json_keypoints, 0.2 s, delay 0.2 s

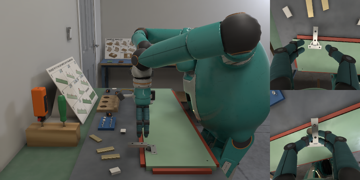R 346 -34 116, 0 0 -100, -31 -95 0, 10, tips 0 -13 145, 12 14 146, -12 14 146. L 372 338 117, -1 3 -100, 0 -100 -3, 57, tips 0 38 146, 12 -36 147, -12 -37 146. Base. Camera 413 1071 461, -2 -96 -27, -100 2 1
{"right": {"points": [345.9, -34.0, 236.3, 350.5, -19.7, 116.3, 341.2, -48.5, 116.3], "thumb": [0.0, -13.0, 144.5], "index": [11.5, 14.4, 146.1], "middle": [-11.5, 14.3, 145.9]}, "left": {"points": [373.2, 334.9, 236.8, 371.9, 299.7, 115.7, 372.1, 377.0, 118.0], "thumb": [0.0, 37.7, 145.6], "index": [11.5, -36.4, 146.6], "middle": [-11.5, -36.9, 146.3]}, "base": [0.0, 0.0, 0.000]}

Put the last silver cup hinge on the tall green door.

{"right": {"points": [326.5, -9.6, 222.0, 326.4, 1.0, 102.0, 326.2, -19.0, 101.9], "thumb": [0.0, 5.1, 135.5], "index": [11.5, -1.0, 140.2], "middle": [-11.5, -0.5, 140.1]}, "left": {"points": [373.1, 335.1, 236.6, 371.9, 299.6, 115.5, 372.1, 377.4, 117.7], "thumb": [0.0, 37.8, 145.6], "index": [11.5, -36.7, 146.6], "middle": [-11.5, -37.3, 146.3]}}
